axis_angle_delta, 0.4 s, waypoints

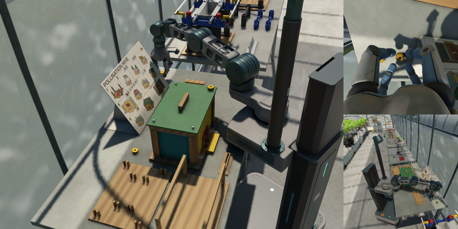R 760 25 35, -3 6 -100, 18 98 6, 42, tips 0 -30 158, 30 0 158, 0 31 157, -30 0 158. Base. Camera -544 1068 1061, 60 -50 -62, -68 -73 -7

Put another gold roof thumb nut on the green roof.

position: 0.6 0.5 -1.3; rotation: 0.35 -0.93 0.06 1.2; gripper: 4.2; thumb: 0.0 0.0 0.0; index: -0.1 0.0 0.0; middle: 0.0 -0.1 0.0; ring: 0.1 0.0 0.0
base: 0.0 0.0 0.0
